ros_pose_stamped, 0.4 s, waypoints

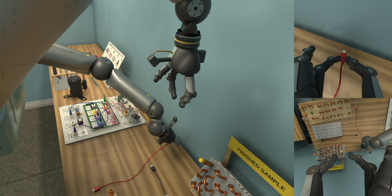R 538 -145 523, 0 0 -100, 0 100 0, 27, tips 0 -23 145, 23 103 129, 0 21 147, -23 103 129. L 713 100 83, 59 27 -76, 36 -93 -5, 8, tips 0 14 142, 23 -77 145, 0 -12 145, -23 -89 140. Base. Camera 268 -537 807, 34 78 -53, 92 -38 5
right_pose: {position: {x: 0.5380, y: -0.1451, z: 0.5229}, orientation: {x: 0.000, y: -1.000, z: 0.001, w: 0.002}}
right_gripper: {position: 0.0265}
right_thumb: {thumb_x: 0.0000, thumb_y: -0.0228, thumb_z: 0.1447}
right_index: {index_x: 0.0230, index_y: 0.1027, index_z: 0.1290}
right_middle: {middle_x: 0.0000, middle_y: 0.0214, middle_z: 0.1466}
right_ring: {ring_x: -0.0230, ring_y: 0.1027, ring_z: 0.1290}
left_pose: {position: {x: 0.7132, y: 0.1003, z: 0.0827}, orientation: {x: -0.923, y: -0.165, z: -0.335, w: 0.088}}
left_gripper: {position: 0.0081}
left_thumb: {thumb_x: 0.0000, thumb_y: 0.0138, thumb_z: 0.1424}
left_index: {index_x: 0.0230, index_y: -0.0770, index_z: 0.1452}
left_middle: {middle_x: 0.0000, middle_y: -0.0120, middle_z: 0.1451}
left_ring: {ring_x: -0.0230, ring_y: -0.0887, ring_z: 0.1402}
base: {forward: 0.0000, left: 0.0000, turn_left: 0.000}

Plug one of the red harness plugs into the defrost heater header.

right_pose: {position: {x: 0.5384, y: -0.1459, z: 0.5227}, orientation: {x: 0.000, y: -1.000, z: 0.002, w: 0.002}}
right_gripper: {position: 0.0267}
right_thumb: {thumb_x: 0.0000, thumb_y: -0.0229, thumb_z: 0.1445}
right_index: {index_x: 0.0230, index_y: 0.1022, index_z: 0.1291}
right_middle: {middle_x: 0.0000, middle_y: 0.0213, middle_z: 0.1467}
right_ring: {ring_x: -0.0230, ring_y: 0.1022, ring_z: 0.1291}
left_pose: {position: {x: 0.6832, y: 0.1535, z: 0.1177}, orientation: {x: -0.910, y: -0.345, z: -0.199, w: 0.115}}
left_gripper: {position: 0.0000}
left_thumb: {thumb_x: 0.0000, thumb_y: -0.0241, thumb_z: 0.1144}
left_index: {index_x: 0.0230, index_y: -0.0776, index_z: 0.1450}
left_middle: {middle_x: 0.0000, middle_y: 0.0411, middle_z: 0.0941}
left_ring: {ring_x: -0.0230, ring_y: -0.0893, ring_z: 0.1399}
